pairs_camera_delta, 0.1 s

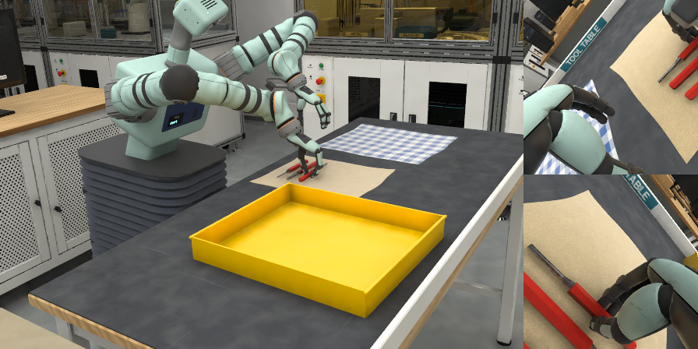R 131 -6 1548, 5 94 34, 84 15 -53, 9, tips 13 27 104, 18 48 105, 3 48 105. L 150 -149 1709, 9 94 32, -81 -12 57, 64, tips 13 -1 104, 18 -78 106, 4 -78 105. Base. Camera 1289, -5 -94 -34

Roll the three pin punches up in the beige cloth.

R: position x=+0 y=+0 z=+0 grip=-9 thumb thumb_x=+0 thumb_y=+5 thumb_z=-1 index index_x=-1 index_y=-3 index_z=-1 middle middle_x=+0 middle_y=-2 middle_z=-1 | L: position x=+0 y=+0 z=+0 grip=+1 thumb thumb_x=+0 thumb_y=+0 thumb_z=+0 index index_x=+0 index_y=+0 index_z=+0 middle middle_x=+0 middle_y=+0 middle_z=+0
